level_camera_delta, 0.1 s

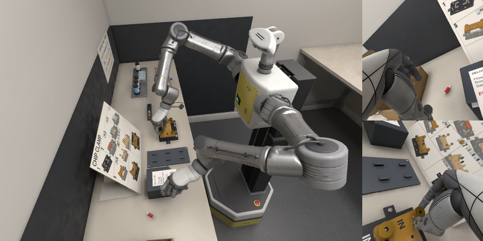R -135 828 815, 0 100 0, -69 0 -73, 9, tips 16 33 134, 17 67 135, 7 49 68, -11 46 60. L -51 749 395, -30 94 -16, 83 34 45, 34, tips 14 -16 125, 16 -86 127, 7 -47 80, -11 -43 71. Base. Camera 891, -2 67 74, 100 2 0

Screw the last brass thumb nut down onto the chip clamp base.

R501502501500500500491t502517495i502484494m500500500r500500500 L500500500500500500501t500501500i500500500m500500500r500500500 B500500500
